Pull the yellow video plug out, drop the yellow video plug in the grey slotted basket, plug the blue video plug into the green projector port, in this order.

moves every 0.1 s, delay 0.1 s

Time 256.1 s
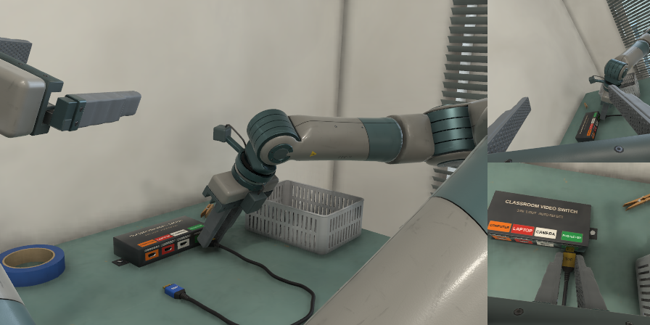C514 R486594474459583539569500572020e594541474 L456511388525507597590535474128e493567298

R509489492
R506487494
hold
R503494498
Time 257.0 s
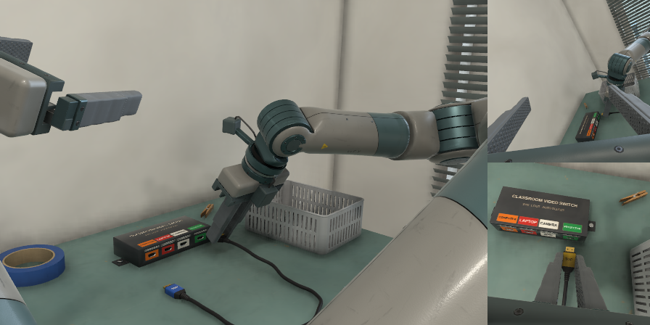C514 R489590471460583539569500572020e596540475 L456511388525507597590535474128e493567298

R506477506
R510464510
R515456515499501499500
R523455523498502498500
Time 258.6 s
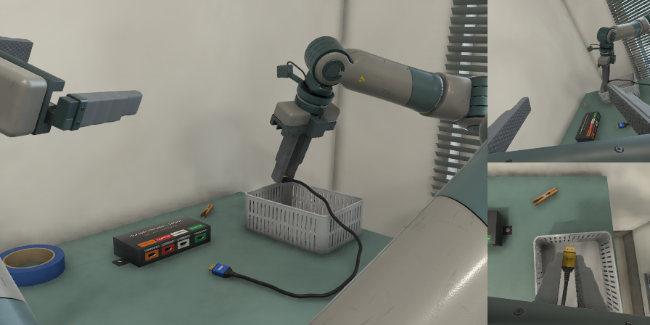C514 R521571504476591534581500558020e619529496 L456511388525507597590535474128e493567298

hold
R502499500
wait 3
R502499499
hold
hold
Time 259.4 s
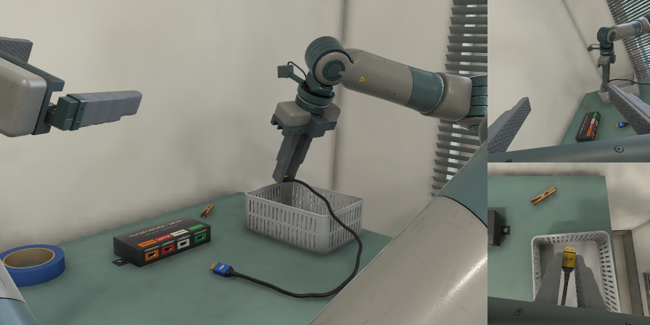C514 R521571504476591534581499558020e619529496 L456511388525507597590535474128e493567298

R502499500
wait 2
R501509500
R500520501
R499533502
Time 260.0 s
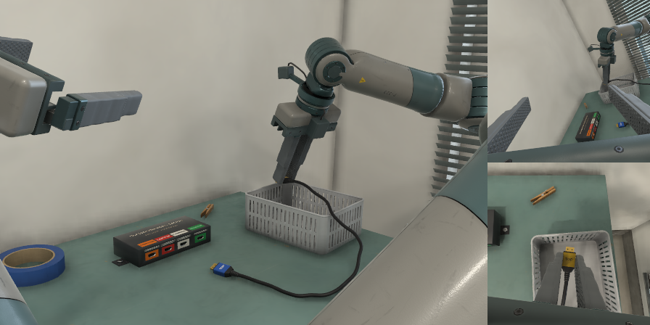C514 R521573504476591534581499558020e619530496 L456511388525507597590535474128e493567298

R499540502
R499541502500500501500
R499538502
R499532501
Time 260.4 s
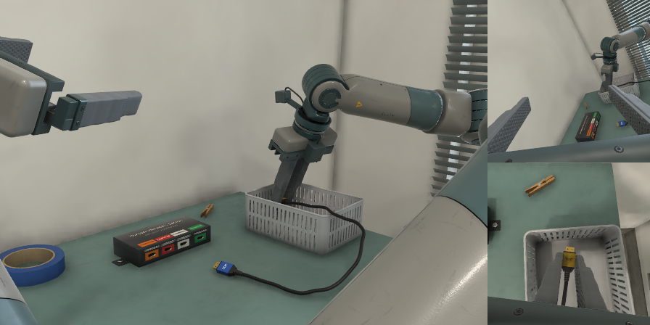C514 R521585504476591534581500558020e620535494 L456511388525507597590535474128e493567298

R500525501
R500515500
R501507500500500500515
hold
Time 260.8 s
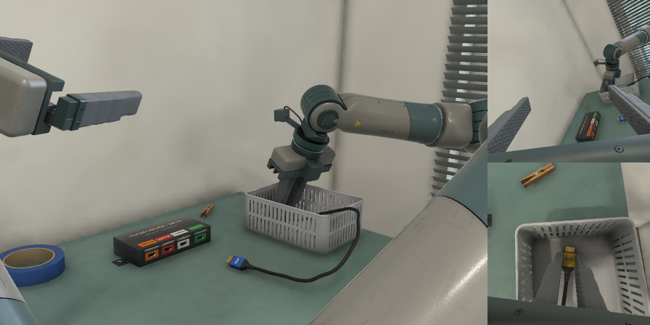C514 R520593505476591534581500558032e621540493 L456511388525507597590535474128e493567298

R501500500
hold
hold
hold
R503486498
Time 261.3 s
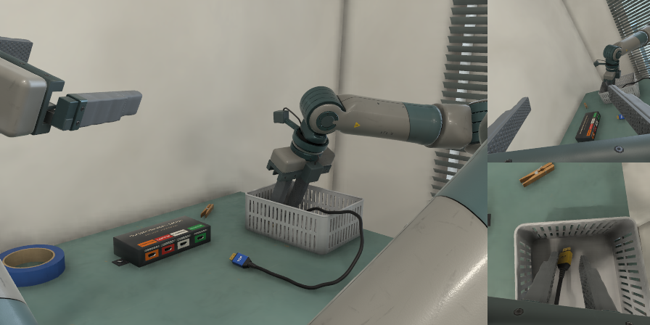C514 R520593505476591534581500558035e621540492 L456511388525507597590535474128e493567298

R504472496
R505455494
R504446489501499500500
R498448476504496499500
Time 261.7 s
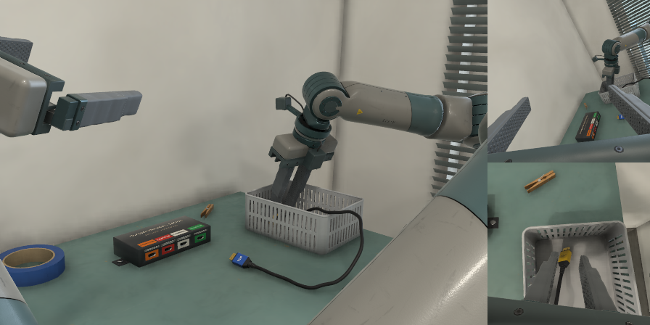C514 R521582503476591534581500558035e620535494 L456511388525507597590535474128e493567298

R491456461507493497500
R483473446511489495500e463476488
R477487439513487494500e456473483
R474498436514487494500e452468479
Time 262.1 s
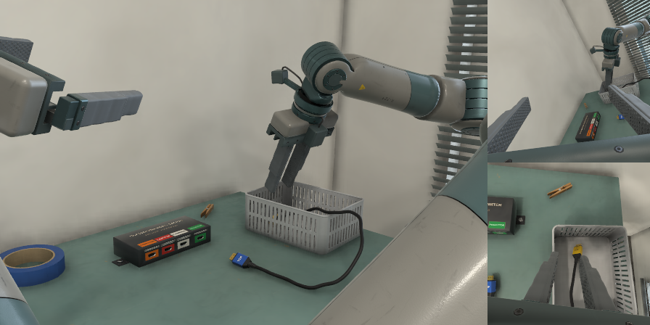C514 R516571488475588541575490566035e610527492 L456511388525507597590535474128e493567298

R474505436514487495500e450472473
R474511436512488495500e449473468
R475517439511489495500e451483463
R478520445509490496500
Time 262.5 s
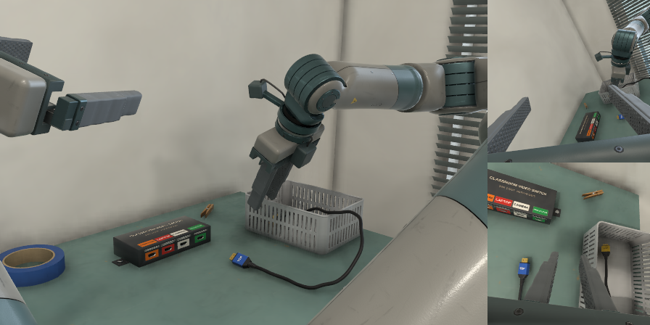C514 R507574468474583550564475573035e594518483 L456511388525507597590535474128e493567298

R481521452508492497500
R486518462506494498500
R489514471504496499500
R494508482502497499500
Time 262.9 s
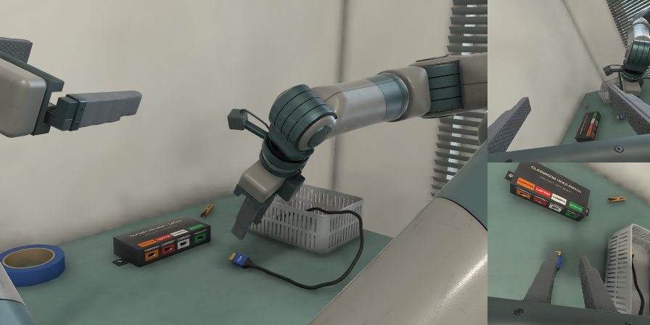C514 R501581454473579555558468575035e584520472 L456511388525507597590535474128e493567298

hold
hold
hold
hold
R499509504501501500497
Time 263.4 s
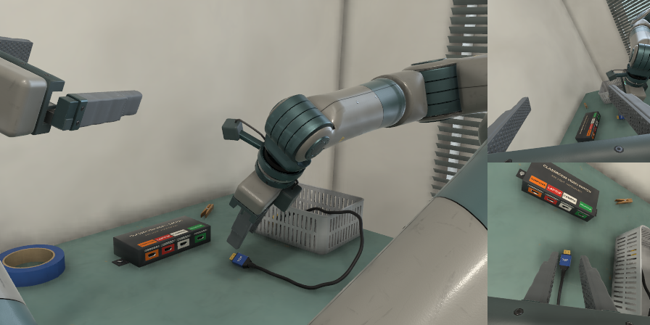C514 R500582452473579555556467576035e583520471 L456511388525507597590535474128e493567298

R498518507501503500495
R498526510501503499500
R500527509501503499500
R502523508
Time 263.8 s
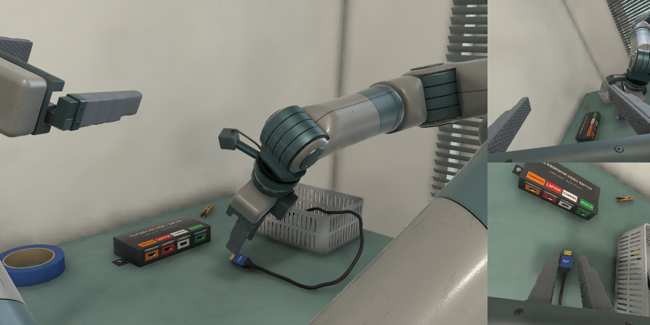C514 R499587454474579556558466574030e582523469 L456511388525507597590535474128e493567298

R503518505
R503510503
hold
hold
